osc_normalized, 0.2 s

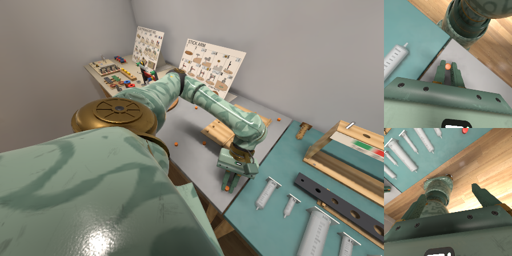R 346 -222 254, 0 0 -100, 0 -100 0, 110. L 332 167 16, -38 -33 -87, -71 70 4, 14. Base. Head 66 46. Camera 161 73 457, 28 64 -72, 91 -41 0

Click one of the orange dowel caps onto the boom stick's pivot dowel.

[0.000, 0.000, 0.000, 0.000, 0.000, 0.000, -1.00, 0.001, 0.007, 0.066, 0.000, 0.000, 0.000, 1.00, 0.000, 0.000, 0.000, 0.000, 0.000]
